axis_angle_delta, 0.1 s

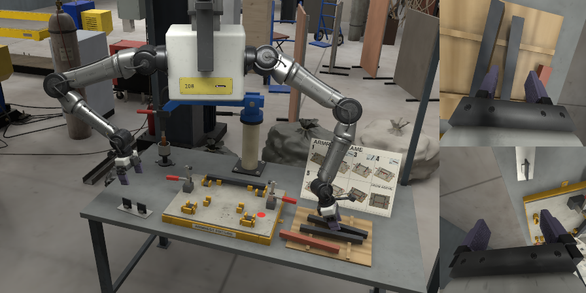R 134 -322 238, 8 19 -98, -92 40 0, 94. L 266 541 95, 14 42 -90, 95 -32 0, 51. Base. Camera 1615 62 1157, -89 0 -46, -1 100 0

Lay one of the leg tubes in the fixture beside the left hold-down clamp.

right position: 0.0 0.0 0.0
left position: -0.6 -1.1 -2.5; rotation: -0.95 0.30 0.00 7.8
base: 0.0 0.0 0.0
